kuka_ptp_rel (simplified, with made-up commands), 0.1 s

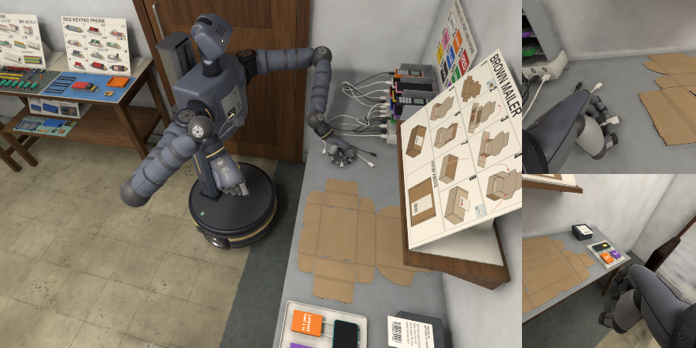R joints 81 86 -37 125 -101 104 -98, 417 -398 1041, 24 24 -94, 71 -70 0, 13, tips 17 28 106, 17 67 108, 6 43 74, -10 40 66, -22 39 60. L joints 93 31 -112 107 -150 58 -42, 605 37 777, 28 -50 -82, -91 -41 -6, 1, tips 19 -34 105, 18 -58 108, 6 -44 67, -10 -40 60, -21 -39 54. Torso joints 521. Base. Camera 768 -862 1804, -34 54 -77, 88 46 -6

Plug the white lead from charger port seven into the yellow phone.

R: PTP_REL {A1 -0.94, A2 1.35, A3 -0.48, A4 0.94, A5 0.11, A6 -1.74, A7 0.41}
R: GRIP(13.0)
L: PTP_REL {A1 0.89, A2 -0.48, A3 -0.67, A4 -0.15, A5 1.61, A6 0.23, A7 -0.66}
L: GRIP(0.0)
L: SET_thumb({thumb_x -0.1, thumb_y -1.2, thumb_z -0.5})
L: SET_index({index_x -0.3, index_y 1.2, index_z -0.6})
L: SET_middle({middle_x 0.0, middle_y 0.0, middle_z -1.8})
L: SET_ring({ring_x 0.1, ring_y -0.8, ring_z -2.6})
L: SET_little({little_x -0.3, little_y -1.1, little_z -2.0})
SET_torso({t1 6.8})
